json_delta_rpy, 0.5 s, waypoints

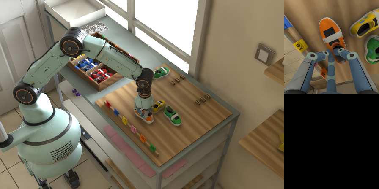R -432 -400 883, 0 0 -100, -81 -58 0, 2, tips 0 -8 146, 11 6 147, -6 3 146. Base. Camera -1265 309 2144, 54 -45 -71, -63 -77 1

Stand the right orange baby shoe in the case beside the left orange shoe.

{"arm": {"position": {"x": 0.3, "y": 0.2, "z": 44.8}, "rotation": {"roll": 0.0, "pitch": -0.1, "yaw": 0.0}, "grip": 0.00, "thumb": {"thumb_x": 0.0, "thumb_y": 6.2, "thumb_z": -3.4}, "index": {"index_x": -9.4, "index_y": -5.3, "index_z": -4.8}, "middle": {"middle_x": 8.8, "middle_y": -4.1, "middle_z": -5.4}}, "base": {"forward": -0.1, "left": 0.0, "turn_left": 0.0}}
